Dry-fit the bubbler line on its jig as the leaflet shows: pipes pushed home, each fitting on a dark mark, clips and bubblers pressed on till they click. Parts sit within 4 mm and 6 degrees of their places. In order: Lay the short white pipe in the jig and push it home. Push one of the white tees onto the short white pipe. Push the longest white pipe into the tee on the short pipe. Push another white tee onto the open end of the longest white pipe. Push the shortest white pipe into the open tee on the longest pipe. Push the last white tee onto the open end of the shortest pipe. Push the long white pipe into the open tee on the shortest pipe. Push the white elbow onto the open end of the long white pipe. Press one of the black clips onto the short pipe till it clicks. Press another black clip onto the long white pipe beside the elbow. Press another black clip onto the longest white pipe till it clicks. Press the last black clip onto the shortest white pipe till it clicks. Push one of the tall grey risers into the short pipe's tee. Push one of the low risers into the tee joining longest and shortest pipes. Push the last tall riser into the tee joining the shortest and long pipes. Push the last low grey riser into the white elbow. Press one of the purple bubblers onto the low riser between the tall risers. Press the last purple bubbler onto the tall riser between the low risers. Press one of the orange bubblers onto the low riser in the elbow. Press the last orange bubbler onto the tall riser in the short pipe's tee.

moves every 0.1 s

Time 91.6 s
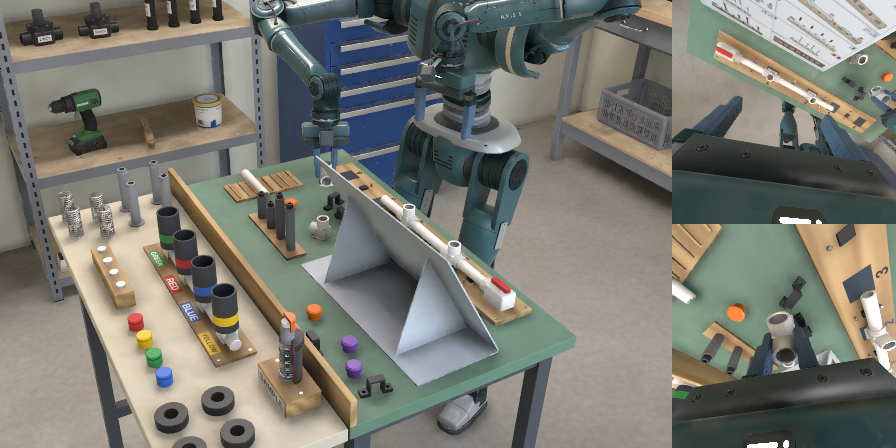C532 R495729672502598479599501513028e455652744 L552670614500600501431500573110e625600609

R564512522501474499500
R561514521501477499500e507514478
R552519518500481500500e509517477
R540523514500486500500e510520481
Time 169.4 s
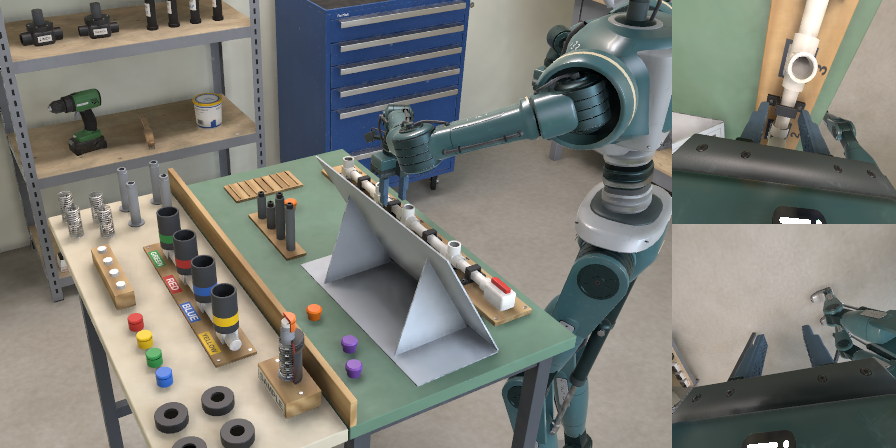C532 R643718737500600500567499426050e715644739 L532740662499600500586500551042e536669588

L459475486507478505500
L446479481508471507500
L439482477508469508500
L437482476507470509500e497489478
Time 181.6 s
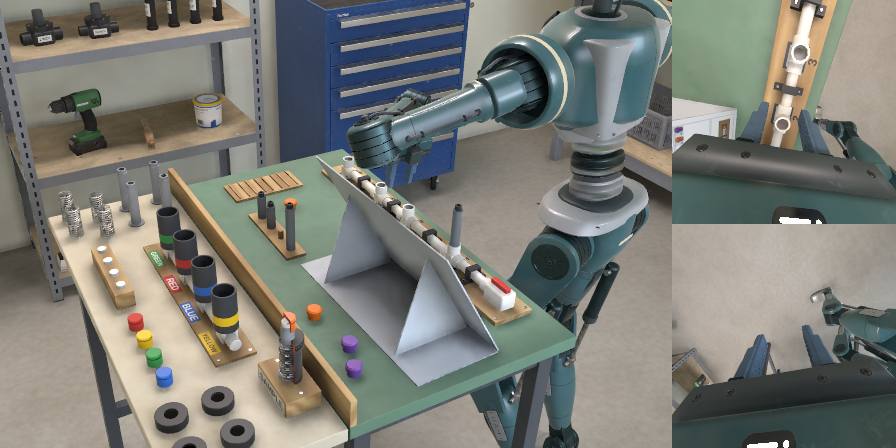C532 R658718748500600499546499411050e728644731 L536725657490598517588501547042e515661577

hold
hold
hold
hold
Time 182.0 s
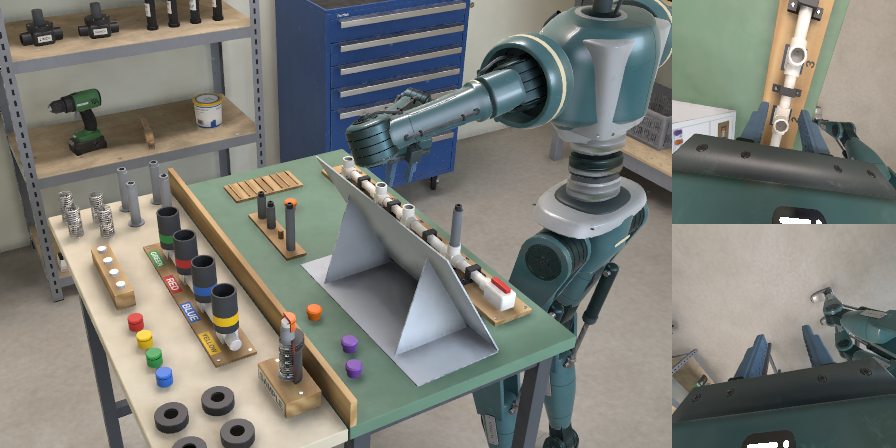C532 R659718748500600500546500411050e729644731 L536725657490598518588501547042e514661578

hold
L489501500500498500500
L474502500500495500500
L454504501500492500500
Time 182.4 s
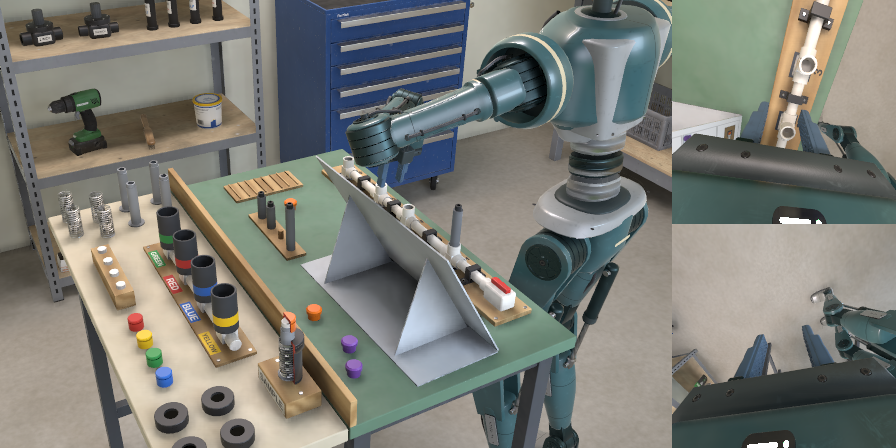C532 R659718748500600500546499411050e729644731 L529726657489598517586500551042e514660577

L439506502500489500500
L430505502500487500500
L427503502500486500500
L428500502501487500500
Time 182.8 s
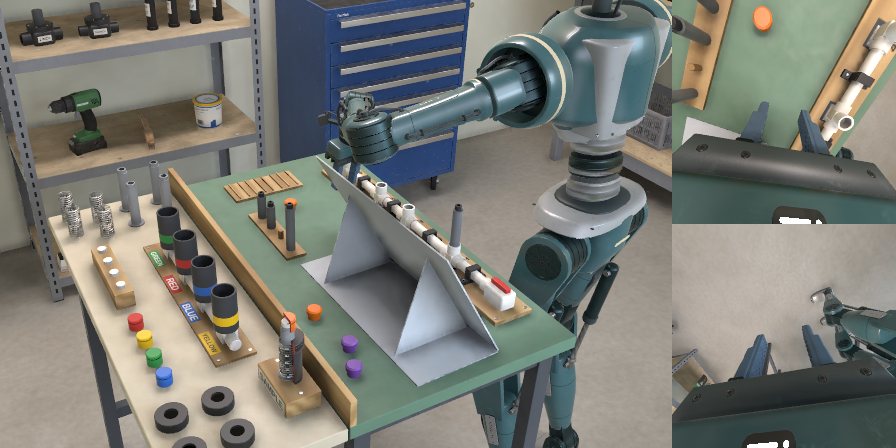C532 R659718748500600500546499411050e729644731 L499728659487598515575500566042e514658577

L427497502501487500500
L428493502500487501500
L430492503500487501500e492499527
L434495502500487500500
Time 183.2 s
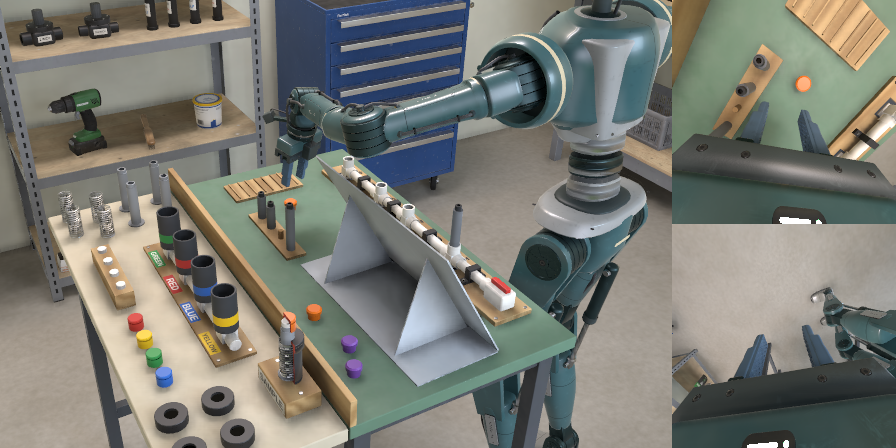C532 R659718748500600500546499411050e729644731 L469725660484598513561500579042e512659585

L440499502500489500500
L458506501500492501500
L478511501500496501500
L492509501
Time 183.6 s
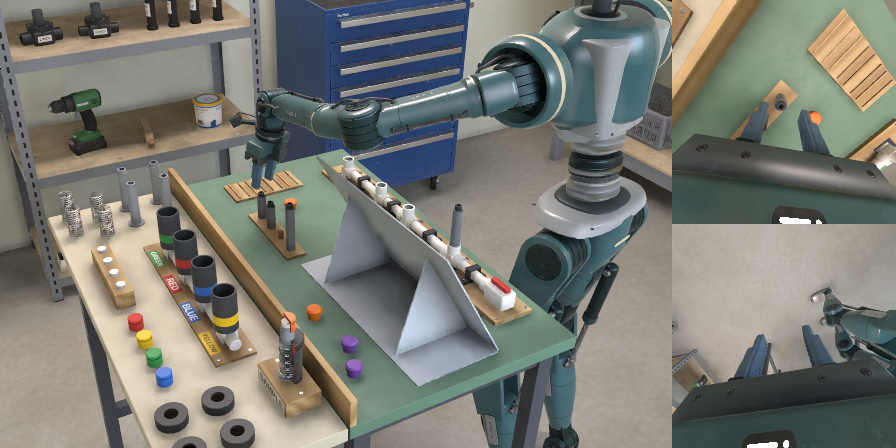C532 R659718748500600500546499411050e729644731 L454728660483598511553499585042e510661596

hold
hold
L500500500
hold
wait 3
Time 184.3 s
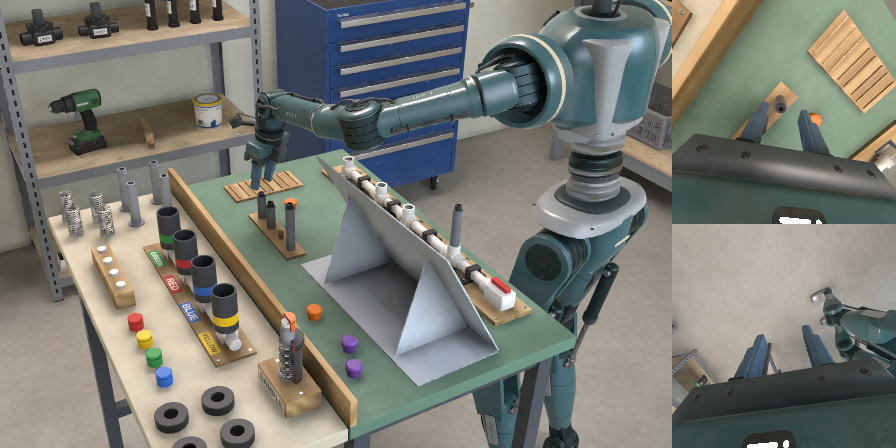C532 R659718748500600500546499411050e729644731 L454728660483598511553500585042e510661597

Le498491500
Le497484500
Le497484501
Le498486501
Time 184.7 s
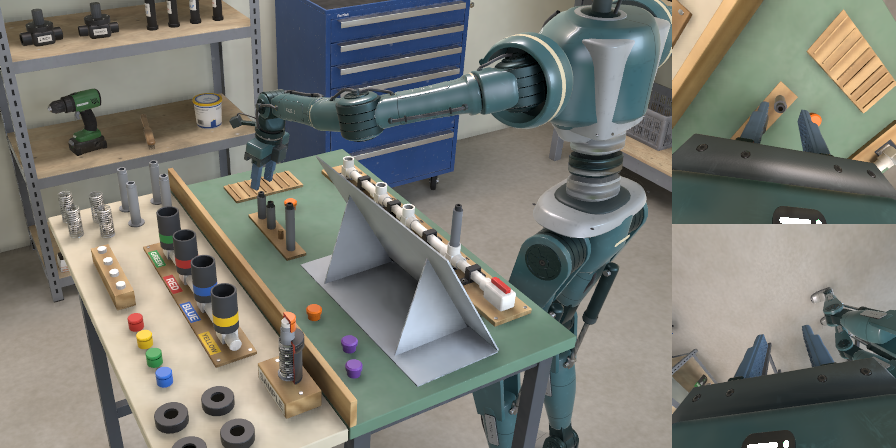C532 R659718748500600500546499411050e729643731 L454728660483598511553500585042e509656597

Le498486502
Le498486503
L500499501e498487504
Le498487505
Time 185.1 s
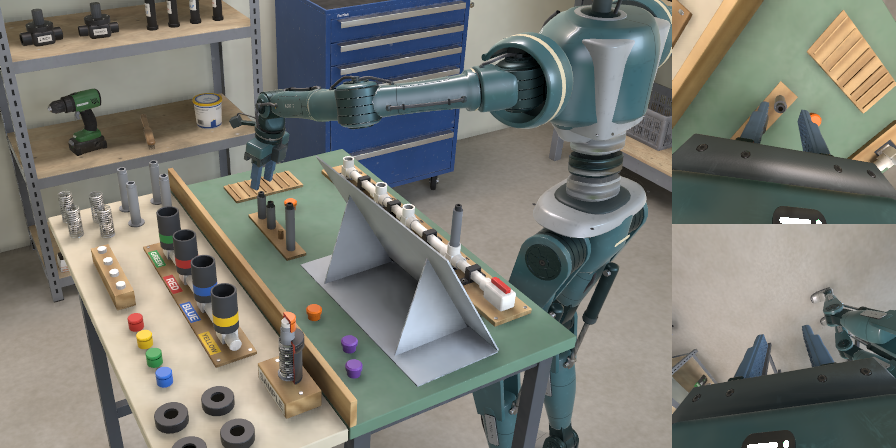C532 R659718748500600500546499411050e729643731 L454729660483598511553500585042e508651599

hold
hold
hold
L499509498500500501500
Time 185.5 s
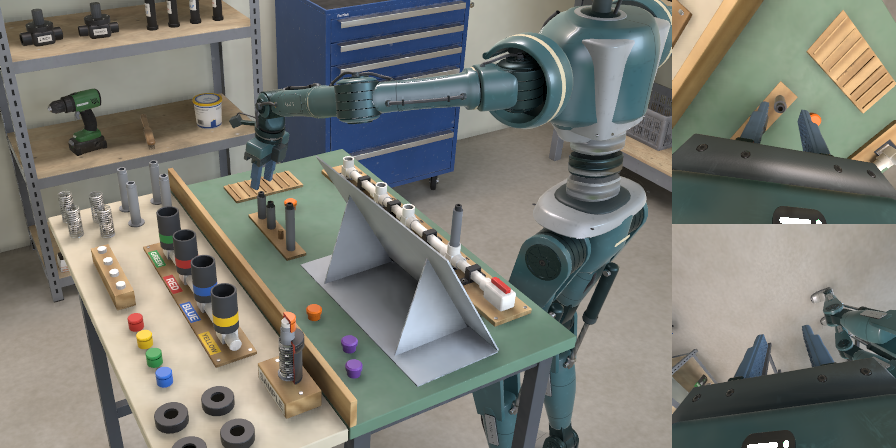C532 R659718748500600500546499411050e729644731 L454729660483598511553500585042e508649600

L498518497
L498526498
L499528500
L500525500
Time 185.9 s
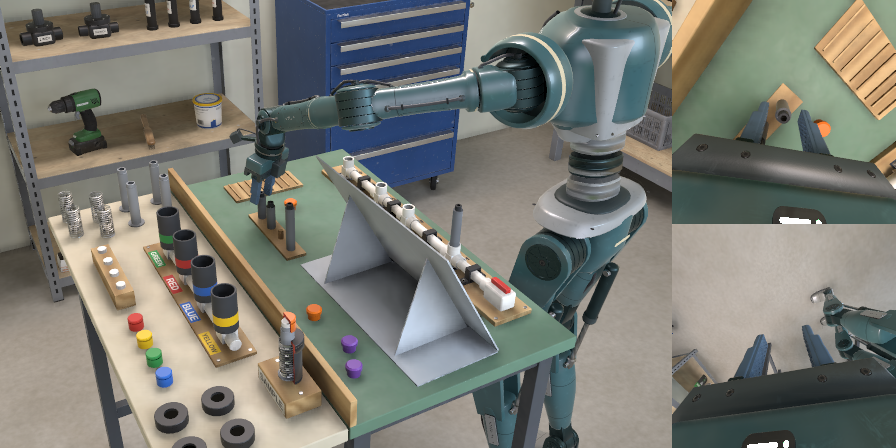C532 R659718748500600500546499411050e729644731 L453739659482598511553500585042e508654602

L500518500
L500509500
L500503500500499500500
L500500500
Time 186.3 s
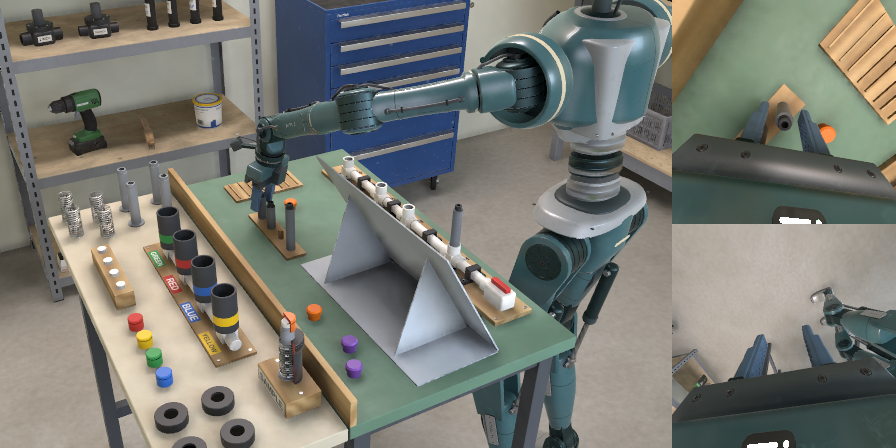C532 R659718748500600500546499411050e729644731 L453743660482598511552500585042e509656604

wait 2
L500500500500500500460
L500500500500500500460
L500500500500500500460
hold
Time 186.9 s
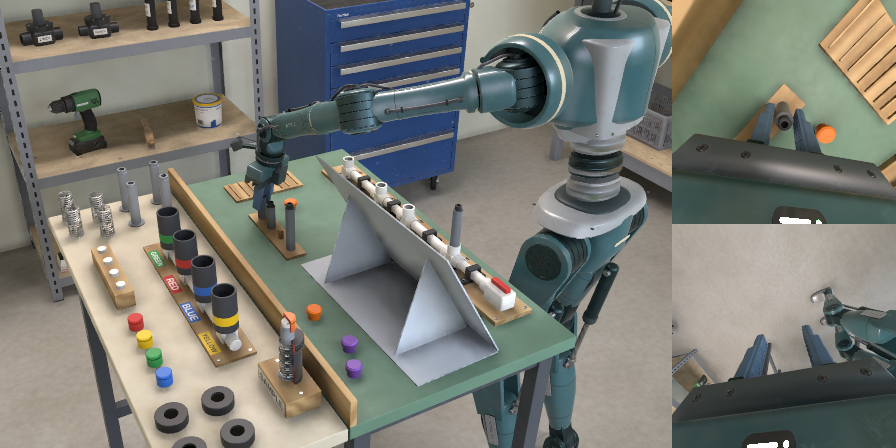C532 R659718748500600500546499411050e729644731 L453743660482598511552500585022e509656604

hold
hold
hold
hold
L500490500
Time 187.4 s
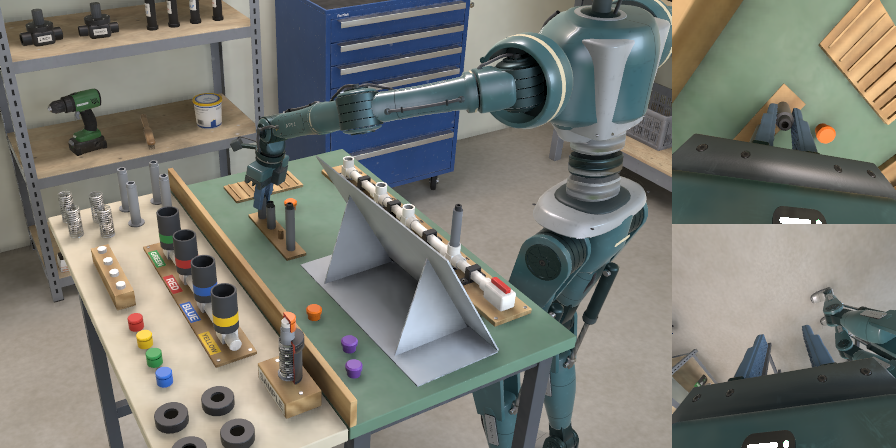C532 R659718748500600500546499411050e729644731 L453743660482598511552500585020e509656604

L501478500500501500500
L505470499500504500500
L512468499500508500500
L526469498500518500500e500479472
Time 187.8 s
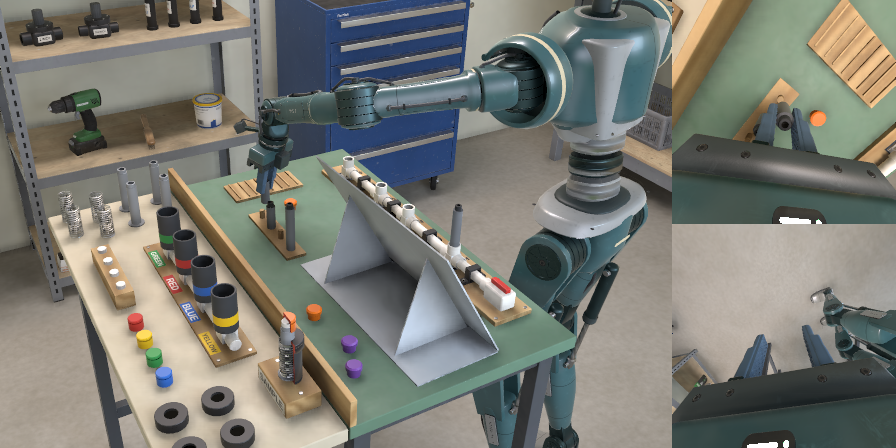C532 R659718748500600500546499411050e729644731 L457730659482598512560501580020e508651597

L541472497500528499500
L554476495500536499500
L561479494499541499500
L565482494499544500500
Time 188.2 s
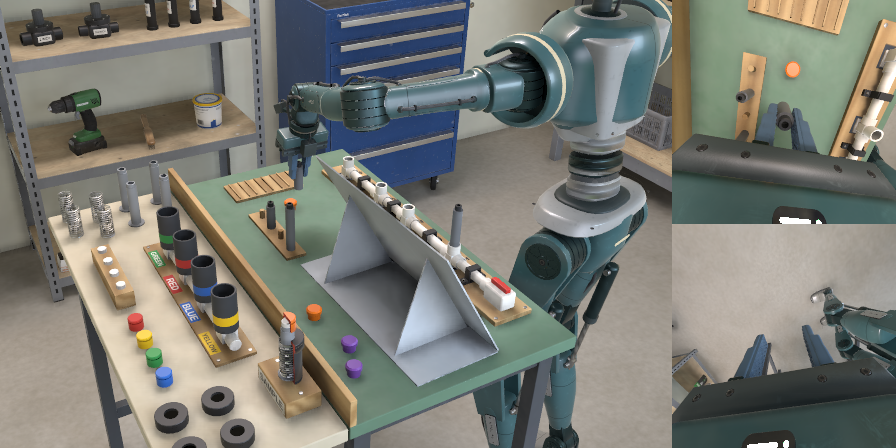C532 R659718748500600500546499411050e728643731 L480720657491598519592501539020e511644582

L567486494499544499500
L567490493500545499500
L566492492500545499500
L566495492499544499500
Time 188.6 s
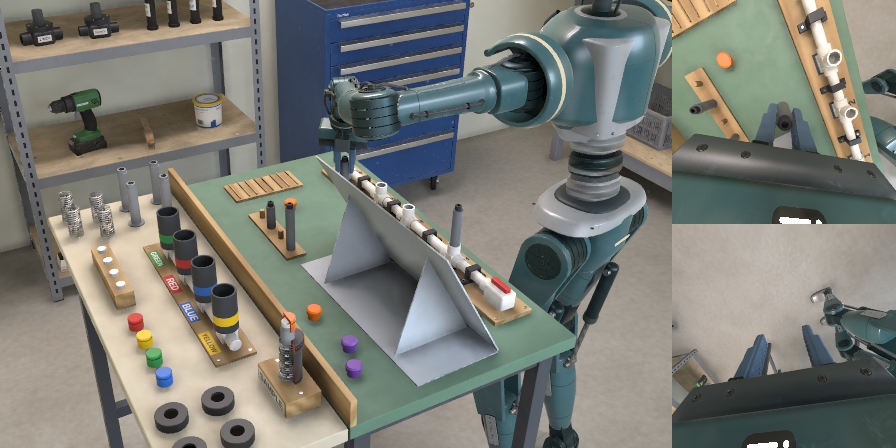C532 R659718748500600500546499411050e728643731 L504716654503598521599501484020e514643571

L566499492499544499500e502498495
L565503492499544499500e499498501
L562507492499542499500
L553513493499536499500
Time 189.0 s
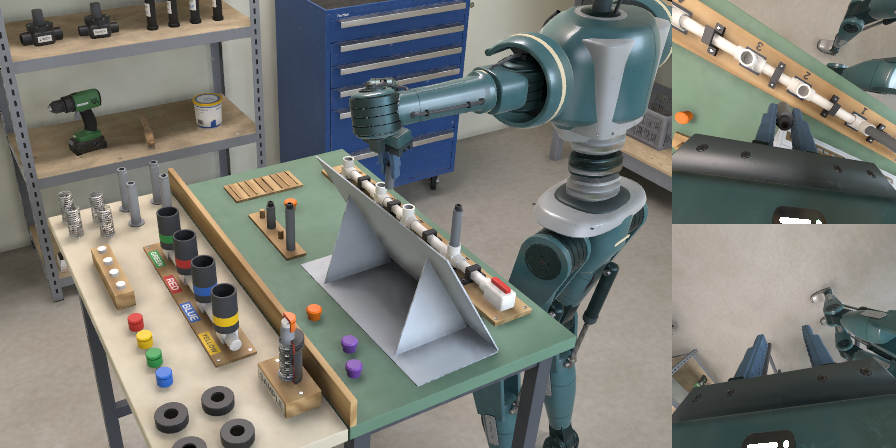C532 R659718748500600500546499411050e728643731 L534717650515598513566500424020e515643571

L542517495500528500500
L526518497500517500500
L513517498500509500500
L504511499
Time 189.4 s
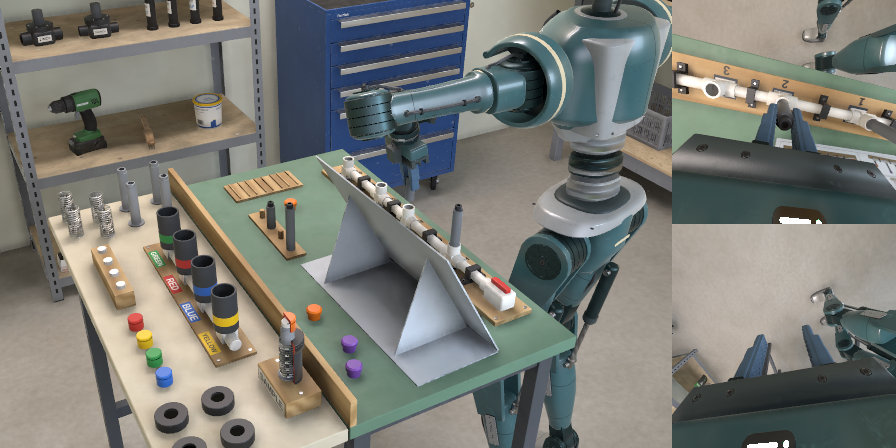C532 R659718748500600500546499411050e729643731 L543724649518598510547500412020e513646575

hold
L500500500
hold
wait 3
L499504500
